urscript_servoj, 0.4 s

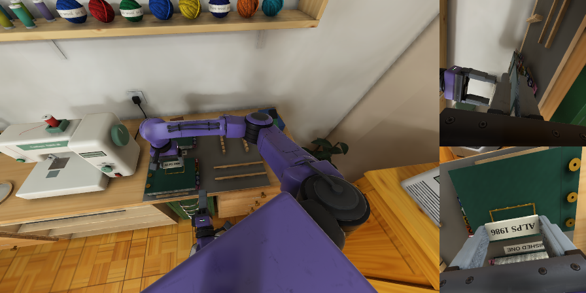R joints 74 21 100 91 -66 -115 130, 493 -25 869, 0 0 -100, 40 91 0, 79. L joints -2 23 101 113 111 -66 -157, 318 -82 827, 91 -41 0, -4 -9 -99, 13. Torso joints 718. Base. Head -31 54. Camera 113 -38 1425, 50 -31 -81, -52 -85 0
servoj([1.2906, 0.3729, 1.7436, 1.5903, -1.1604, -2.0116, 2.2694]) # right
rq_move(41) # right
servoj([-0.0277, 0.3978, 1.7610, 1.9732, 1.9340, -1.1474, -2.7347]) # left
rq_move(219) # left
set_torso([0.718])
set_base([0.000, 0.000, 0.0000])
set_head([-0.5455, 0.9390])

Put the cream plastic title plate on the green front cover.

servoj([1.2138, 0.3595, 1.7361, 1.5576, -1.2663, -1.9506, 2.2282]) # right
rq_move(64) # right
servoj([-0.0280, 0.3980, 1.7608, 1.9741, 1.9341, -1.1476, -2.7354]) # left
set_base([0.000, 0.000, -0.0002])
